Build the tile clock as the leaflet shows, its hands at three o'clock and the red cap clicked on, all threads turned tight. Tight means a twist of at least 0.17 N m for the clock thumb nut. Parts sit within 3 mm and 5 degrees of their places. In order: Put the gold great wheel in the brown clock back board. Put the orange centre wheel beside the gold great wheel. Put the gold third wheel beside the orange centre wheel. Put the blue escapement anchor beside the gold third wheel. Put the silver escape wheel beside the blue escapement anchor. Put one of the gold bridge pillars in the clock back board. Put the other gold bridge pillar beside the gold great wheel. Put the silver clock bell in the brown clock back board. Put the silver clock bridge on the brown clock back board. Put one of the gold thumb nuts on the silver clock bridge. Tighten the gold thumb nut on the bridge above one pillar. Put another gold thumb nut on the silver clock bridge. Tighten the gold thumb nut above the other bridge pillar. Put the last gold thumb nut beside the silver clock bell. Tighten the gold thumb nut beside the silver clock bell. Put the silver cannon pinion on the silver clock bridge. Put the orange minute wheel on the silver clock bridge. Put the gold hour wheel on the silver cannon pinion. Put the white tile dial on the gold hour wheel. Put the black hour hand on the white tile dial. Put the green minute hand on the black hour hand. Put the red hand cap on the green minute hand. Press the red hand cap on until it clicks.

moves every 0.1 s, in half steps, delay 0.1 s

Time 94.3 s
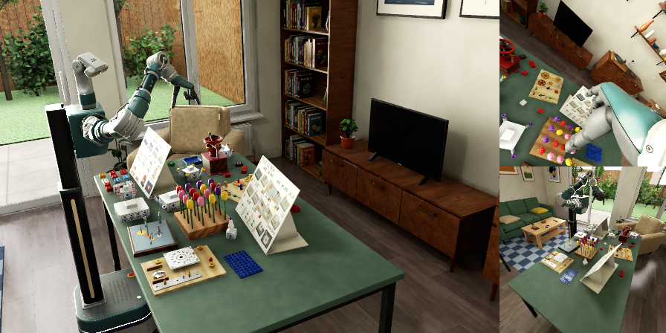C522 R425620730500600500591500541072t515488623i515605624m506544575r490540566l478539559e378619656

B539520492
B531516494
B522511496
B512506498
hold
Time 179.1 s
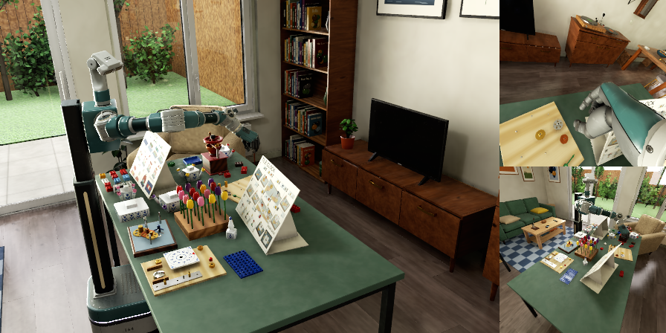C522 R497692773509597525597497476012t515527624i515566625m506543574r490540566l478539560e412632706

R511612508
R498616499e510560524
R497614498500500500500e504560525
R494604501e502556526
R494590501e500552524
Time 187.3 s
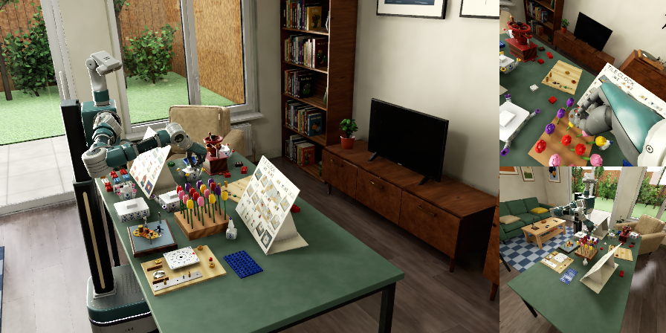C522 R430682705487597522580497560002t515533625i517555625m506544567r490541559l478540554e344654648

R421502421499470502500
R422508419500472503500
R423520422499472504500e449530506
R426534424498472503500
R431550430499474502500
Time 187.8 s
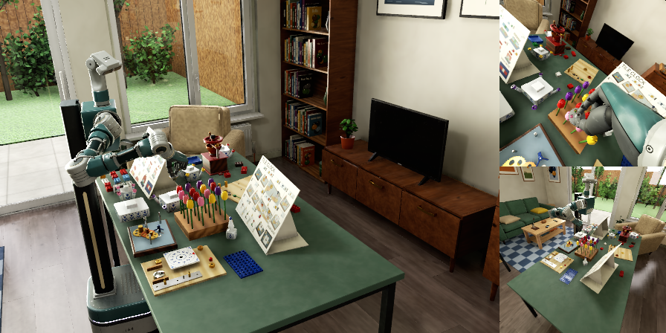C522 R409685685482597518562497579002t515533625i517555625m506544567r490541559l478540554e328663648

R439566438499478502500
R448584449498482503500i500496499e467518509
R460596460498486503500t501506498i500495499
R474602475499490502500
R484604484498494499500i501494498e491516506
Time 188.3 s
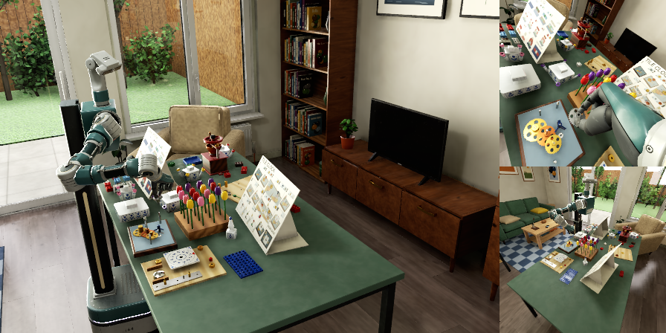C522 R394703670478596515546497589002t515533624i516556626m507544567r490541559l478540554e318668651

R490596493498496499500e498520506
R496582499e504518505
R499556502
R500534500
R499514502
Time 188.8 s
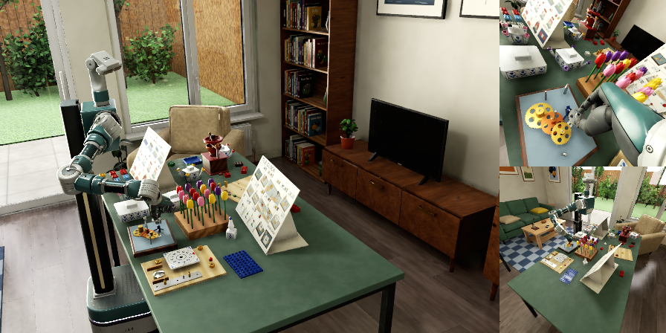C522 R392726667477596514543497590002t515533624i516555626m507544567r490541559l478540554e317672652

Rt501504499i501496499
hold
Rm500499501l501500501
Rr500500501
hold
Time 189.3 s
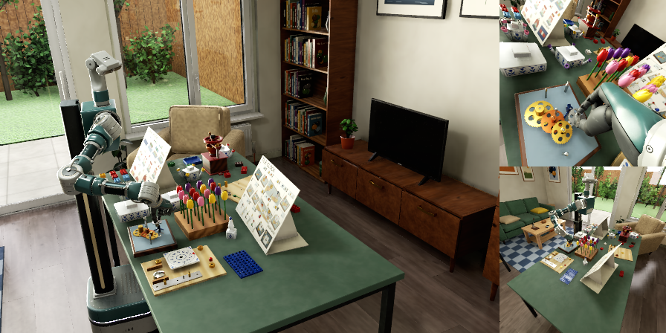C522 R392728667478597513543498590002t515533624i516556626m507544567r490541560l479540554e316672652

R502500501
R503500502
hold
hold
hold
hold
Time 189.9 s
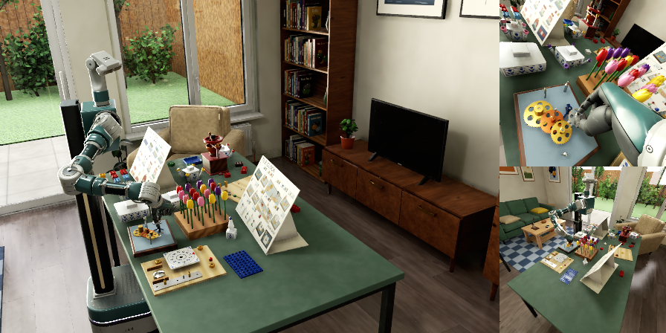C522 R393728667478597513543498590002t515533624i516556626m507543568r490541560l479540555e317672652

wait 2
R499504504
R498512506
R498518506502500501500
R499520504
R500518503
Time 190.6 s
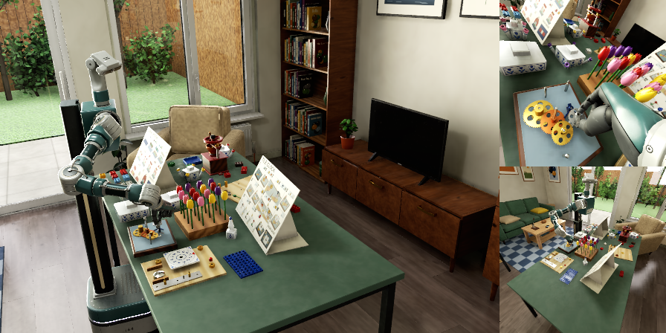C522 R392731668477596514543497590002t515533624i516556626m507543568r490541560l479540555e317673652

R500514503
R500508503
hold
hold
R499498502
R499500502
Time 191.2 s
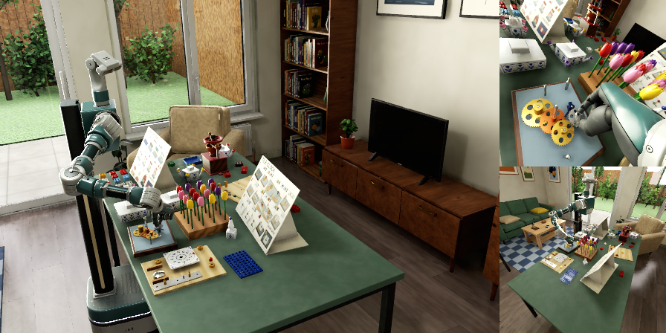C522 R393734668477596514543497590002t515533624i516556626m507543568r490541560l479540555e318673652

R499506502
R499514502
R499524502
R499532502
R499528502e509514504
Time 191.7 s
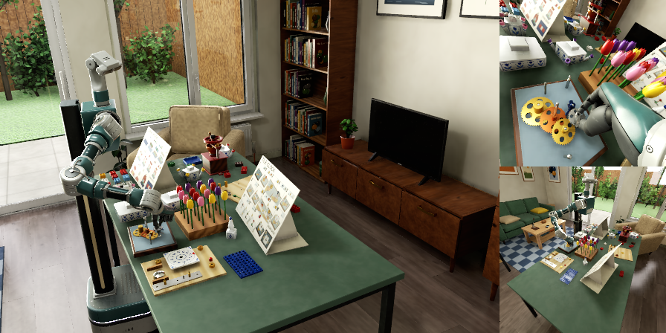C522 R392737668477596514543497590002t515533624i516556626m507543568r490541560l479540555e318674652

R500516503
R500506503
hold
hold
R499500502
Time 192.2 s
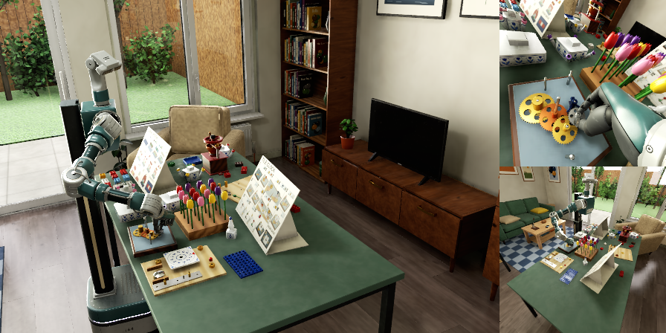C522 R393741668477596514543497590002t516533624i516556626m507543568r490541560l479540555e319675653

R499498502t499503500i500496499
Rt500501500i500499500
Rt500499500i500501500
Ri500501500
Rt500498500i500502500
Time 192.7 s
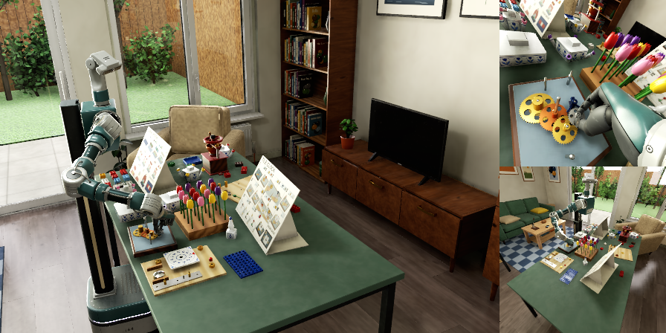C522 R393741668477596514543497590004t515532625i516557626m507544568r490541560l479540555e319675653

Rt500497500i500503500
Rt500494500i499506500m500500501r500500501l500500501
Rt500496500i499507500m500500502r500500502l500500502
Rm500499503
Rt500501500i500502499m500499503r500500502l500500502
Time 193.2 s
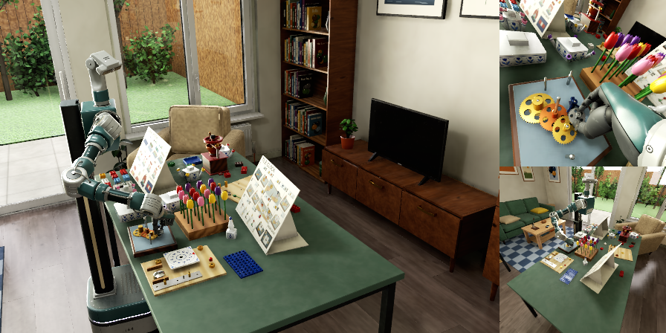C522 R393741668477596514543497590012t515526625i516563626m507543569r490541562l479540556e319675653

Rt500503500m500500503r500500502
Rl500500502
Rm500501502r500500502
hold
Rr500499501l500499501
R499498502r500499501
R499488502
R500476503l501500500
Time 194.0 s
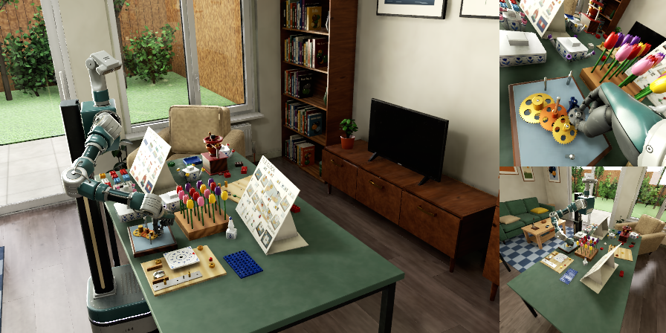C522 R392741668477596514543497590010t515529625i516564625m507544574r490541566l478539559e319675653

R500452503
R499430504
R501408508e493484495
R505396513500502500500e498488496
R513394526500506500500
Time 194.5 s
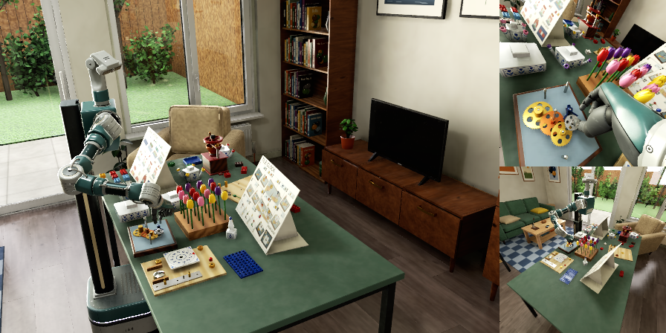C522 R393726669477596514543497590010t515529625i516564625m507544574r490540566l479539559e317672652

R519398540502510501500t500498500i500502500
R529410557502514501500
R537424570500516500500i499502500
R544444584500520500500t500499500e532492493
R550460593500522500500e539492493
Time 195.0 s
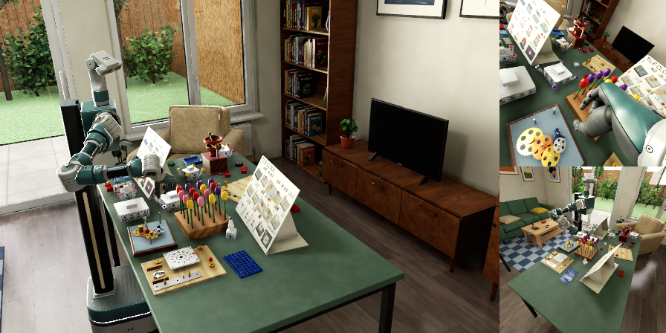C522 R399702680479596516552497586013t515527625i516566625m507544574r490540566l479539559e319668650

R551476599502524501500e542488493
R551488599501524498500e546480493
R550498600501524498500e549476493
R550500600501526498500e558470494
R551500601500526500500e567468495
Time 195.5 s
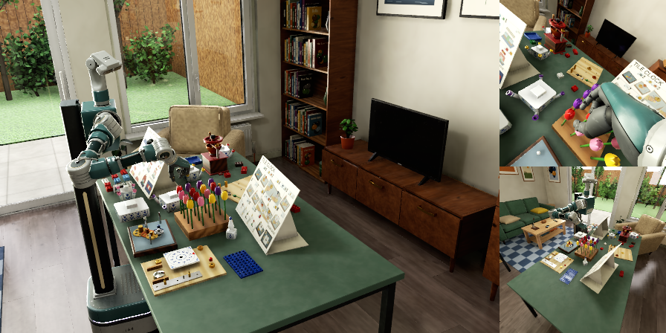C522 R412696704482596520568498573013t515527625i515566625m507544574r490540566l479539559e331663648

R551500601500524500500
R552500600501524498500
R550502600501524498500
R550502600501526498500
R550502600500526500500
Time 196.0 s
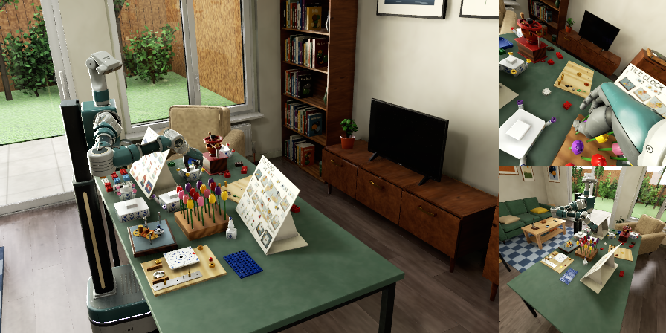C522 R426696730487596523582498557013t515527625i515566625m507544574r490540566l479539559e352651649

R550502600500524500500
R550502600498524499500
R548502599498526499500
R550502600500526500500e601454580
R548508599501524498500
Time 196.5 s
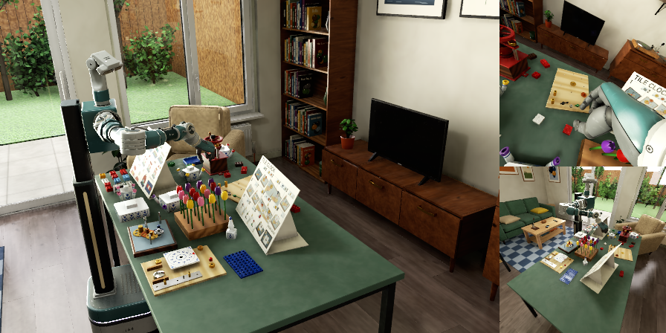C522 R440696756492597525593498537013t515527625i515566625m507544574r490540566l479539559e382637663

R547516596501524498500
R545532592500524500500
R543548586500522500500
R535570573500520500500e558526589
R528584558500516500500e546538578
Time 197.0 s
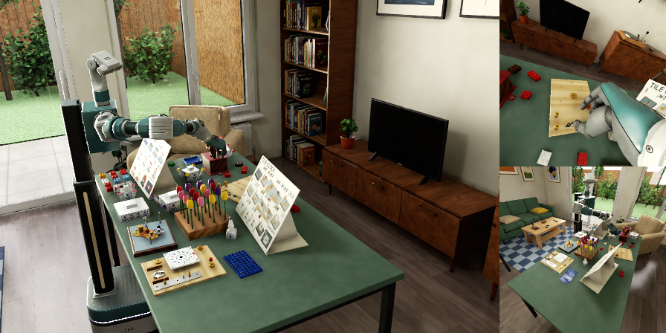C522 R453703780497597526598498518013t515527625i515566625m507544574r490540566l479539559e404633688

R519598543498512499500e534552563
R512602528501508498500e525562552
R502596514501504498500
R499582504
R497558500
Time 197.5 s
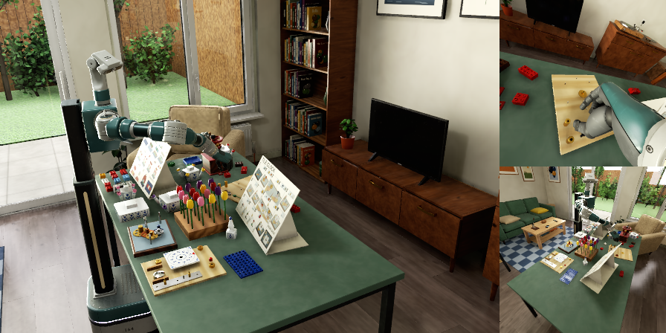C522 R459727791500596526600498508013t515527625i515566625m507544574r490540566l479539559e413646703

R497534500
R497514500
hold
hold
hold
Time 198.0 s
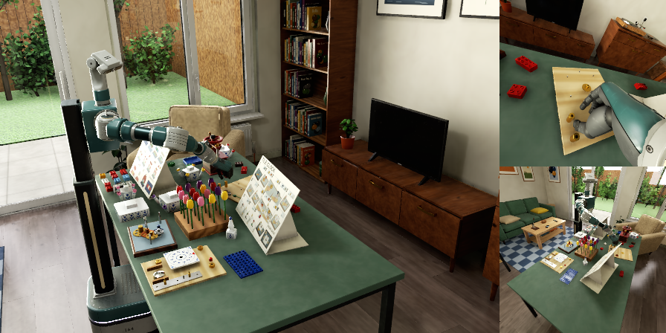C522 R459736790500596526600498508013t515527625i515566625m507544574r490540566l479539559e413652705

hold
hold
R497498500
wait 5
R497506505e503498507
R497516508
R496528512
R496536517
R495532514
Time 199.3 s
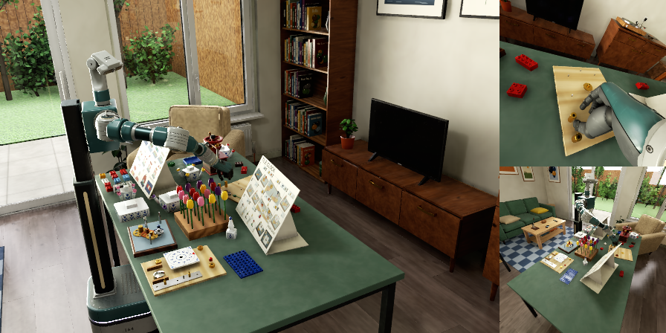C522 R459739792500596526600498508013t515527625i515566625m507544574r490540566l479539559e413654707

R497520508
R498508503
hold
hold
hold
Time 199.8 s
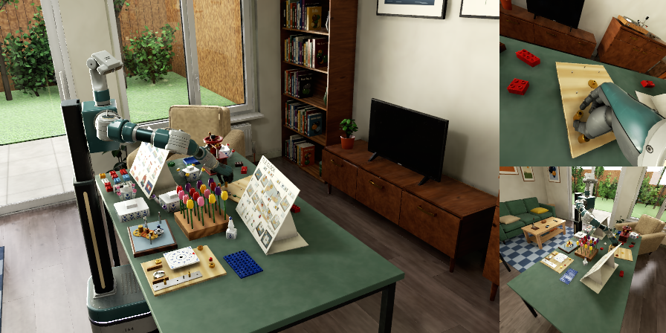C522 R459744794500596526600498508013t515527625i515566625m507544574r490540566l479539559e413657709

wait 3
R496498502
Rt500504500i500498500
Rt500506500i500496500
hold
Rt500505500i501496500
Rt500505500i501496500
Rt500505500i501496500
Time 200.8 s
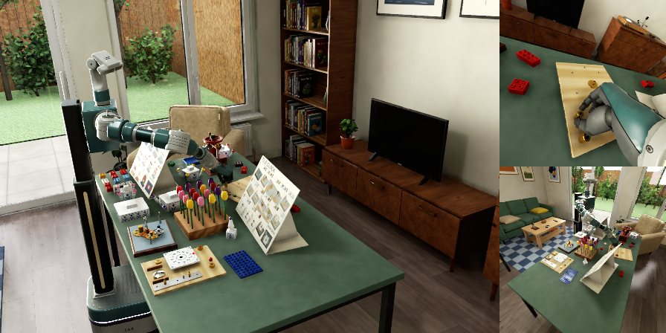C522 R459744794500596526600498508005t515533625i515562625m507544574r490540566l479539559e413657709

Rt500501500i500499500
Rt500505498i500495498m500500499r500500499l500500499
Rt500506498m500500497r500500497l500500497
Rt500507498i501494499
Ri501494499m500500497r500500497l500500497
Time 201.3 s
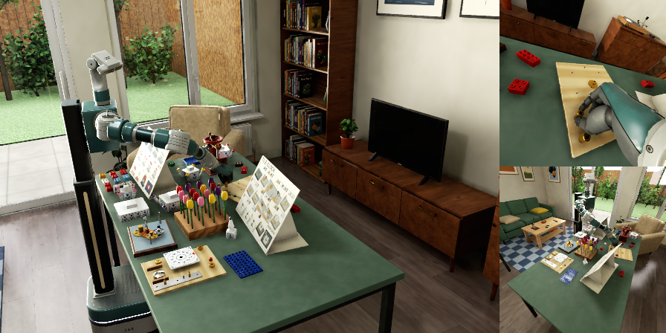C522 R459744794500596526600498508002t515535625i516561625m507544573r490540565l479539558e413657709

Rm500500497r500500497
Rm500500497l500501498
R497498500
R497488500m500500498r499501498l500501499
R497474500
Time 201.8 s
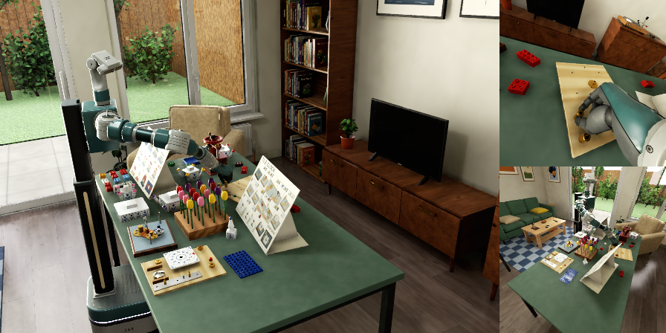C522 R459744794500596526600498508002t515535625i516560626m507544568r490540561l479540555e413657709

R499448502e501464491
R497424500e503448492
R497402498
R492392490
R489384480500496500500e484434460
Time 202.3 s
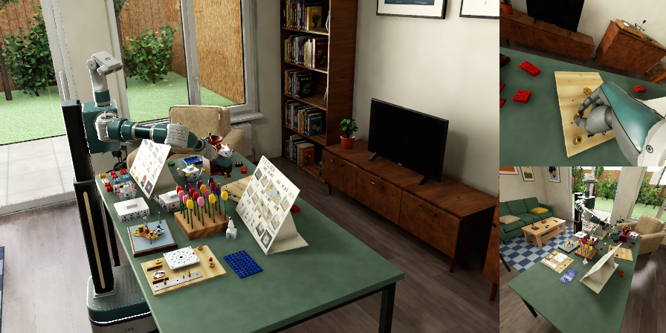C522 R458729793500596526600498508002t515535625i516560626m507544567r490541559l478540554e413648706

R483390469e477434450
R474400453500494500500e467444438
R467414438499490502500
R460428424500488500500
R456444413500488500500
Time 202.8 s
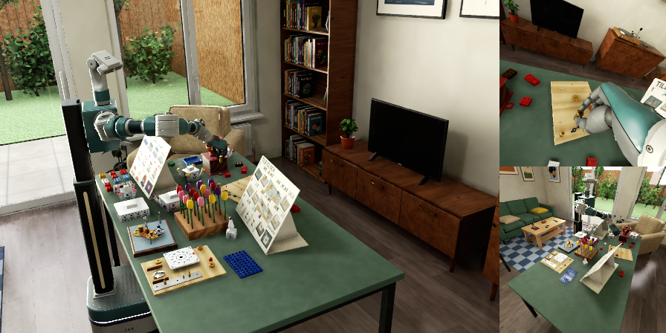C522 R453702783499596526599498513002t515535625i516560626m507544567r490541559l478540554e406633691

R450462404500486500500
R449476401500484500500
R448488400500486500500
R448494400500486500500
R448496400498486499500
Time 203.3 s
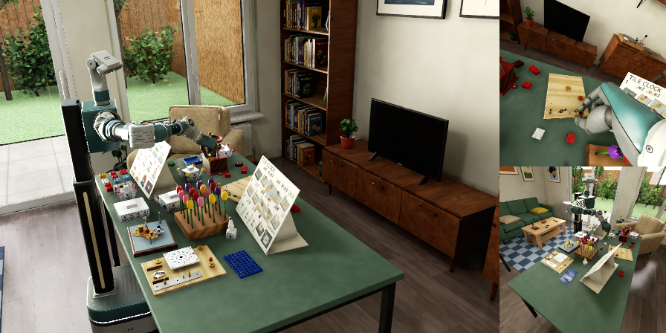C522 R441693758496596526597497525002t515535625i516560626m507544567r490541559l478540554e384636665

R449498399497484500500
R449498399499484502500
R447500397500486500500e370576463
R447500397498486499500
R448498400498484499500
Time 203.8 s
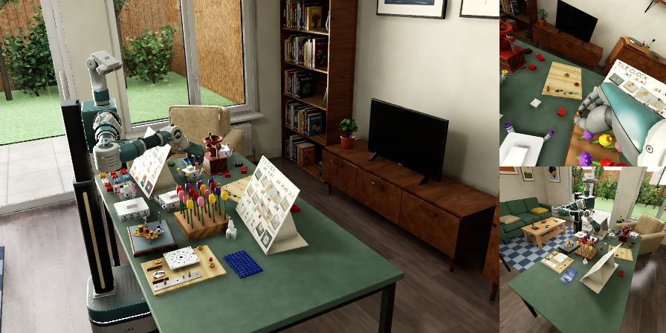C522 R427693731492596525593498537002t515535625i516560626m507544567r490541559l478540554e352651649

R449500399499484502500
R448500396499486502500
R448500396497486500500e413546513
R448498396497486500500e425542516
R450498397499484502500e440532517
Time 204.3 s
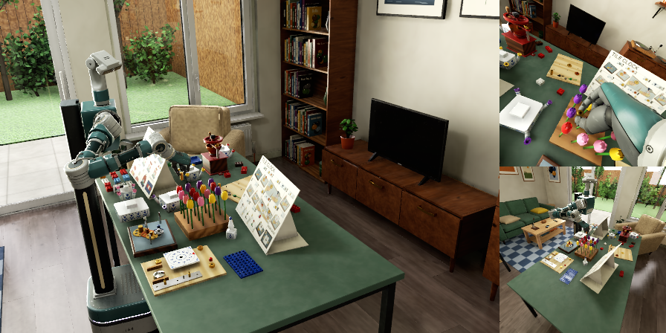C522 R413693705490596524587497549002t515535625i516560626m507544567r490541559l478540554e325666649

R451498395499484502500e448522515
R450500397497486500500
R450502397497486500500
R450512397499486502500
R453524399499486502500e483506507
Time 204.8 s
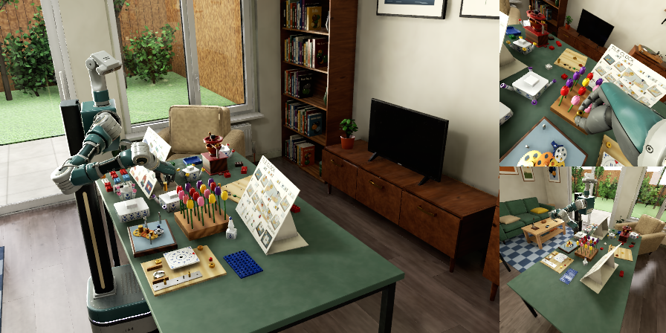C522 R400693678487596523580497560002t515535625i516560626m507544567r490541559l478540554e311672654

R455544408497486500500e488508506
R459562418497488500500e491510506
R467582436498490503500e495514507
R477596452499492502500
R486596471
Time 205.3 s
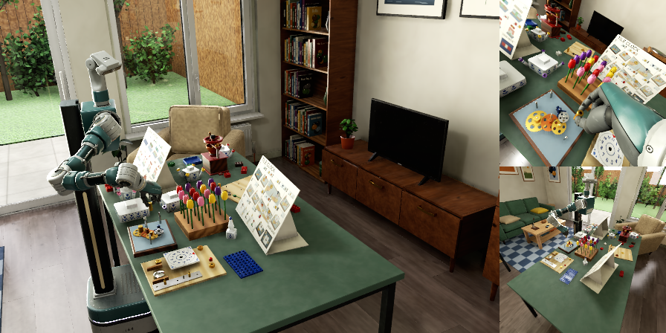C522 R388707655484596522573497568002t515535625i516560626m507544567r490541559l478540554e306675656

R493584485497498500500
R496558495
R499536502
R500516503
hold
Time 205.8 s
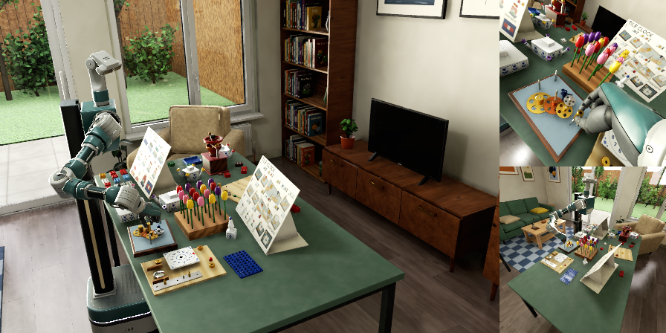C522 R386725651483596521571497570002t515535625i516560626m507544567r490541559l478540554e306678657

hold
hold
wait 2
R502500504
hold
hold
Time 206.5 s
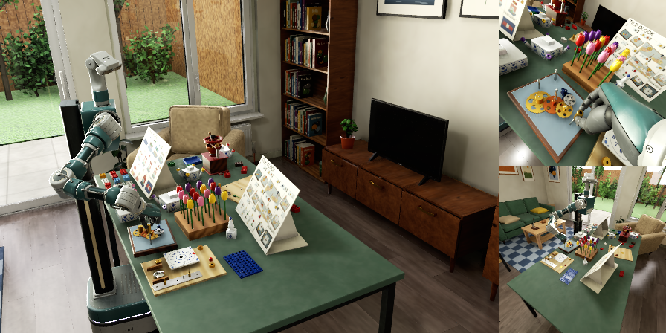C522 R386726651483596520571497570002t515535625i516560626m507544567r490541559l478540554e306679657

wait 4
R498506503
R496512502
R496516502
R499514502
R500510503
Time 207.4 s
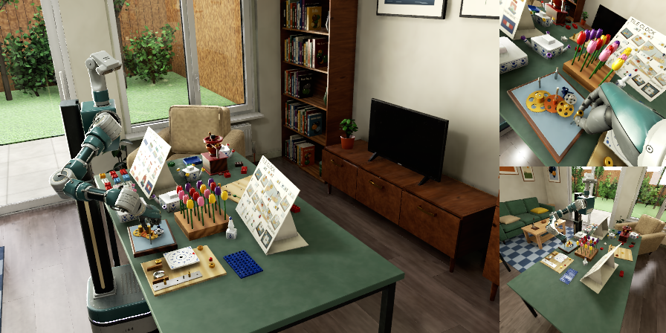C522 R386728651483596520571497570002t515535625i516560626m507544567r490541559l478540554e306679658

Rt502506498i501493498
hold
hold
R500506503e505510503
R500514503t500506499
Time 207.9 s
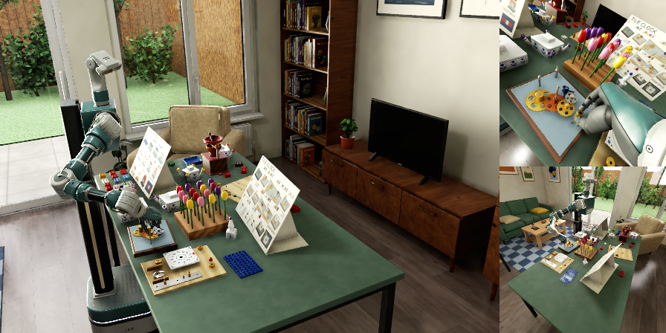C522 R386730651483596520571497570002t516535624i516560626m507544567r490541559l478540554e306680658

R500530503
R500540503
R500544503
R500536503
R499526502498500499500
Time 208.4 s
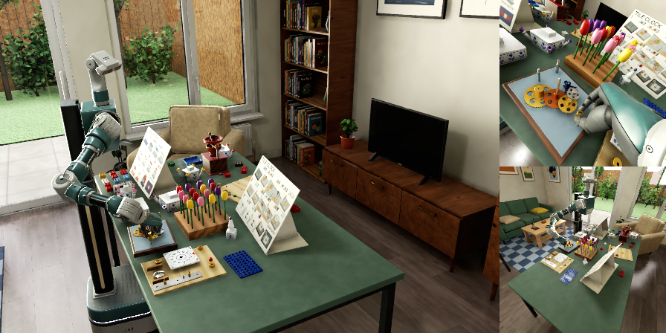C522 R386738651483596521571497570002t516535625i516560625m507544567r490541559l478540554e307683659

R499514502
R500506503
hold
hold
R499500502t499506498i501495498
R500498503t499505499i500496499
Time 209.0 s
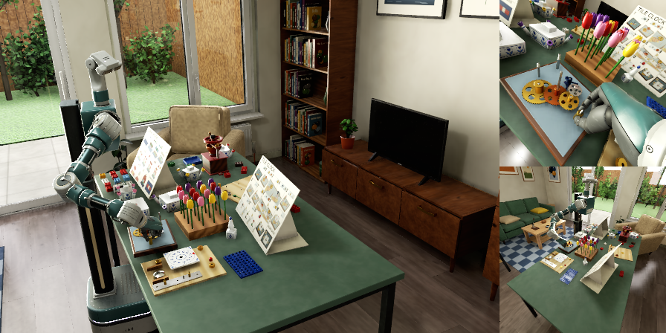C522 R386741651484597520571497570002t516535625i516560625m507544567r490541559l478540554e308684659

Rt500502500i500498500
Rt500499500i500500501
Rt500499500i500501500
Rt500498499i500502499
Rt501497500i500502499
Rt500494500i499505500m500500501r500500501l500500501
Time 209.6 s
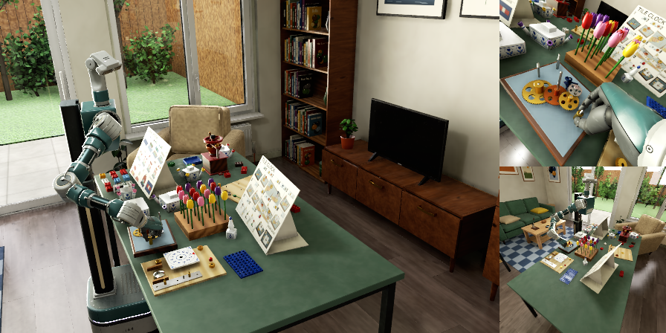C522 R386741651484597520571497570005t516533625i516562625m507544567r490541559l478540554e308684659

Rt500496500i500503500m500499503r500499503l501499502
Rt499498499i500501500m500498504r500499505l501498503
Rm500499504l501499504
Rl500500502
Rm499500502r500500502l500500502
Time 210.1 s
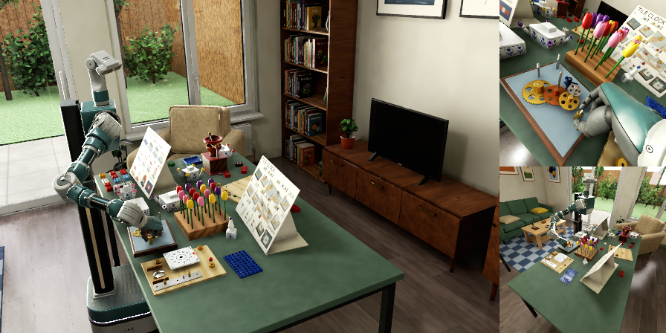C522 R386741651484597520571497570010t516529624i516565625m507542571r490540564l479539558e308684659

Rm499501502
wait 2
R499488502i499500500m500501501
R499474502
R500452503m500500501
R502430504
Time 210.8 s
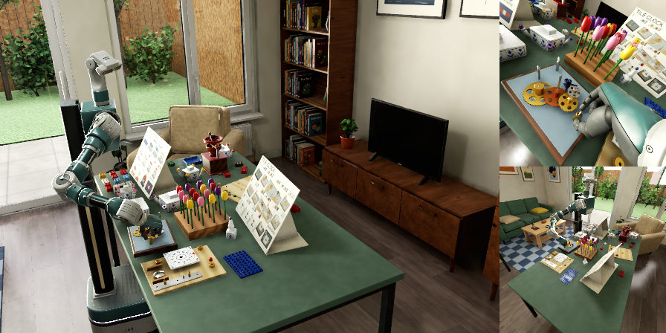C522 R386738651484597520571497570011t515528624i515565625m506544574r490540566l478539559e307683659

R503408507e497478491
R506396512e500478490
R511392522502502501500
R516396536502504501500t500498500i500502500
R524406553502506501500
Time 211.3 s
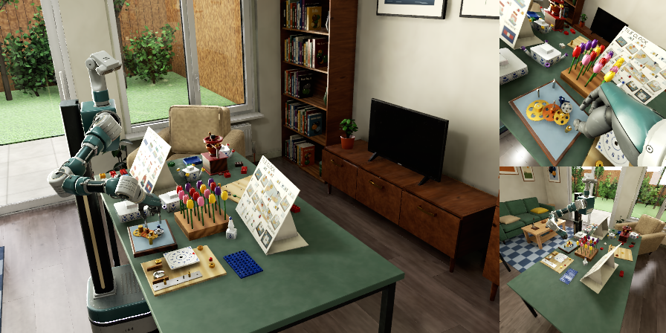C522 R387713654484597520572497569011t515528624i515565625m506543574r490540566l478539559e306677657

R531418568500508500500e514488490
R539434581500508500500e521492490
R545450590501510498500e526494491
R547468596503510500500e527492489
R547482601502512501500e532492488
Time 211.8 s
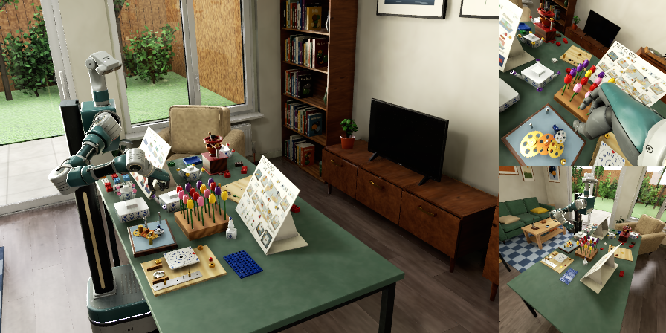C522 R397695673486597521577497564014t515526624i515567625m506543575r490540566l478539559e309673654

R547492604500512500500e538490487
R547498604501512498500e545486488
R547500604501512498500e549482485
R548500602501512498500e559474485
R548500602501512498500e566468485
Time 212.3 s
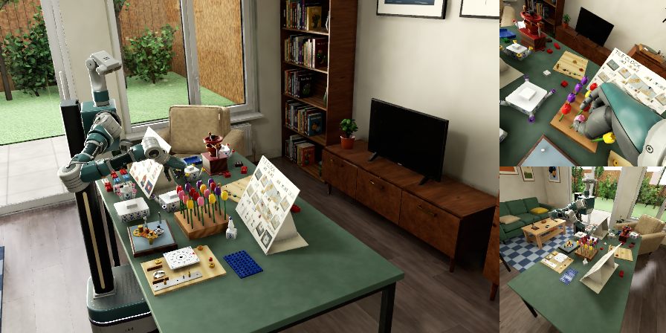C522 R410694699487597523583498556014t515526624i515567625m506543575r490540566l478539559e320669651

R547500604500512500500e580462487
R547500604500512500500e587458490
R548500602501512498500
R547500601501510498500
R546502602500510500500
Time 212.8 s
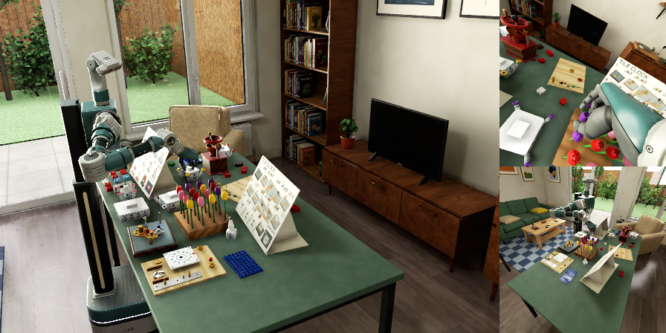C522 R423694725490597524588498547014t515526624i515567625m506543575r490540566l478539559e342658648

R546500602500512500500
R546500602500512500500
R546502602500512500500
R546504602501512498500
R545512600501512498500e603450576
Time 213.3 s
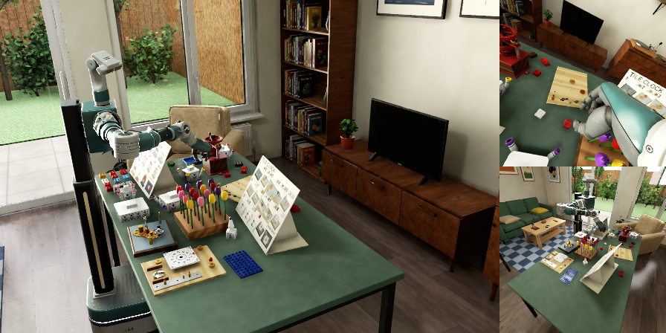C522 R436694752492597524593499538014t515526624i515567625m506543575r490540566l478539559e373640657

R542522597500512500500
R541538592500512500500
R537556584501512498500
R530574569501510498500
R523588558500508500500e552536565
